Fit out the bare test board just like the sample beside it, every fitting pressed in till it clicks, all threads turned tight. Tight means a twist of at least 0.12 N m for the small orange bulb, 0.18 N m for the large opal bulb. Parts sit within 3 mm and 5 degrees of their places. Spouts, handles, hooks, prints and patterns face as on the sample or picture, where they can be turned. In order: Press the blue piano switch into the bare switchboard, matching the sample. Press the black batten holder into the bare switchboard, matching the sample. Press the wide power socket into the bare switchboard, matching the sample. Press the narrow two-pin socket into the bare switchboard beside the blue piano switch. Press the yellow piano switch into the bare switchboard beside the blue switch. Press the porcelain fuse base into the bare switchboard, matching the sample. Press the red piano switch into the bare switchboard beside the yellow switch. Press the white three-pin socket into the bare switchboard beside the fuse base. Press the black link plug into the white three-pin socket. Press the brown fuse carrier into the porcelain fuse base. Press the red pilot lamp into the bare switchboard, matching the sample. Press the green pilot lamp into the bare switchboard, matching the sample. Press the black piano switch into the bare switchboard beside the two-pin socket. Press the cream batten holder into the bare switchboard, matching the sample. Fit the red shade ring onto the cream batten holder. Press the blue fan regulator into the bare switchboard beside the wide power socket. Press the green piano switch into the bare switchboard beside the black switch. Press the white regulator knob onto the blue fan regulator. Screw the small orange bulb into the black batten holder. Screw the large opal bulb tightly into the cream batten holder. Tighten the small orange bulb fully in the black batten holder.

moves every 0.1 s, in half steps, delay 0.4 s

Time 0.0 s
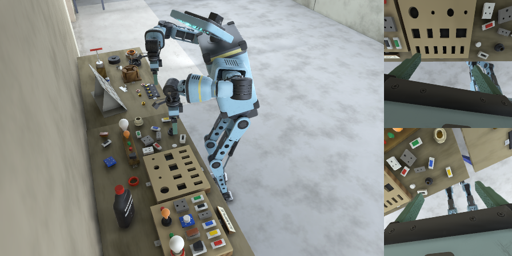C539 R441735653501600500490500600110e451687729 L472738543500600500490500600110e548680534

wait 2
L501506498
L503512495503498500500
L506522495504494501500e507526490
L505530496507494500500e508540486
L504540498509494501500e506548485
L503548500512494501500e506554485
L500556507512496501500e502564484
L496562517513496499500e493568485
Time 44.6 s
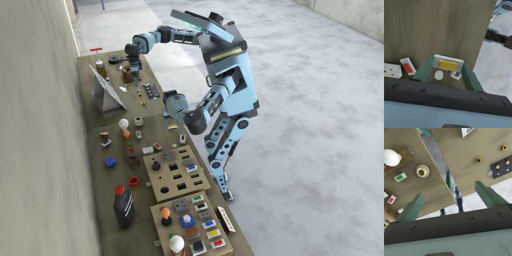C539 R405753679500600500490500600110e449700744 L466794608499600500597501523059e506732539

L534490397500496500500
L535492395498496499500
L535494395498496499500
L537496396
L537500396500496500500
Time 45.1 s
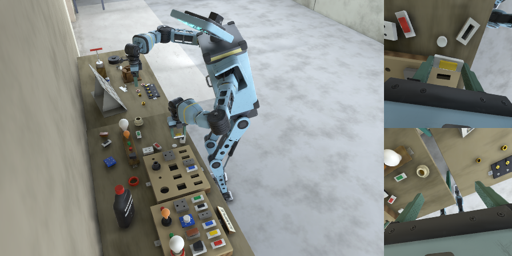C539 R406753679500600500490500600110e449700744 L475790581499600500597500526059e534720528

L537502396e566472507
L535504395498496499500
L534506397
L537514399498498499500
L533518406500496500500
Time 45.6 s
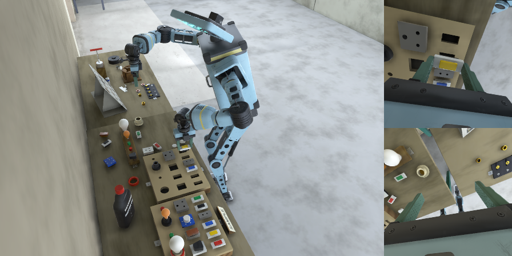C539 R406753679500600500490500600110e449700743 L486790550500600500596500529059e555709528

L529524415
L519530442
L510530468
L504518491
L501506498
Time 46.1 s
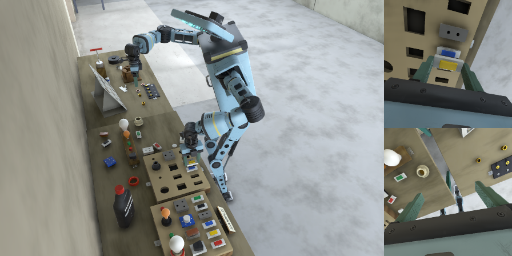C539 R406753679500600500490500600110e449700743 L494793526500600500595500532059e563705530

hold
hold
L500508500
L500516500
L500520500
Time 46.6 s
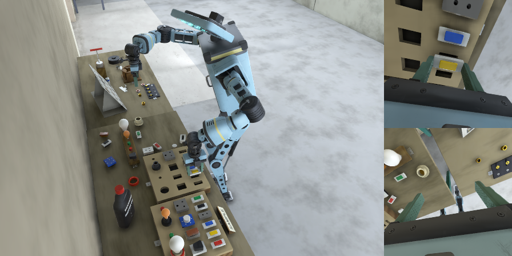C539 R406753679500600500490500600110e449700743 L496798519500600500595500532059e563706529

L499520502
L499522502
L500520500
L500520500
L500524500
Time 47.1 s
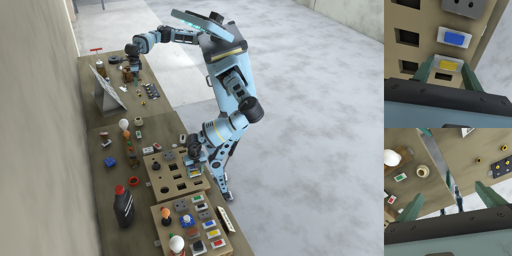C539 R406753679500600500490500600110e449700743 L496803519500600500595500532059e561707529

L500526500
hold
hold
hold
L500512500
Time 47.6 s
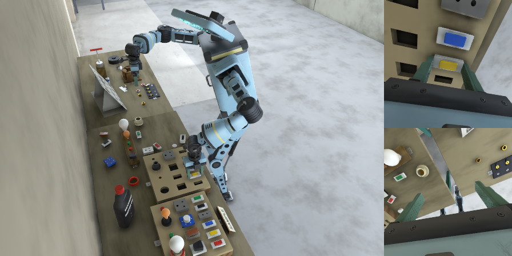C539 R406753680500600500490500600110e449700743 L496804519500600500595500532059e560707529

L499500502
L499498502
hold
hold
hold
L499498502500500500510
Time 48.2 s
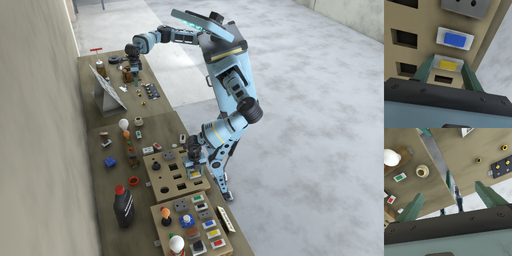C539 R405754679500600500490500600110e449700743 L496804519500600500595500532059e560707529

L499498502500498500509
hold
L500500500500500500500
L501498498
L503482500
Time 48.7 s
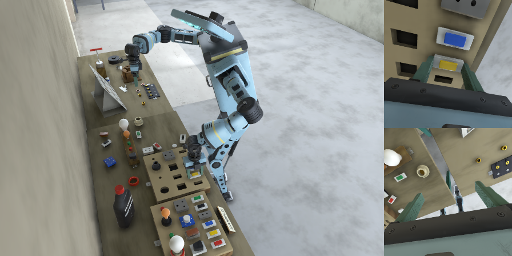C539 R406753679500600500490500600110e449700743 L495803519500600500595500532066e560707529

L501462506
L494446525500504500500e523494506
L489442551500508500477
L484460577500510500500
L479482595500512500500
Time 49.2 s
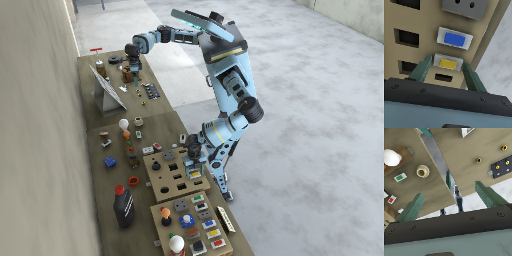C539 R405753679500600500490500600110e449700743 L496799520500600500595500533068e562705529

L479502603501514498500
L478510604503514500500
L478514604503512500500
L478514604500512500500
L479516603500514500500
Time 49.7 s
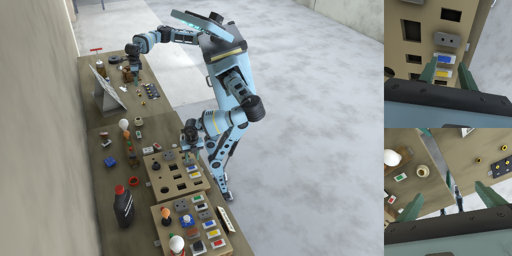C539 R406753679500600500490500600110e449700743 L491791541500600499597500523045e562706529

L479518603500514500500
L479522603500514500500
L479524603502514501500
L480524601503512500500e409552514
L480526601501512498500e402552521
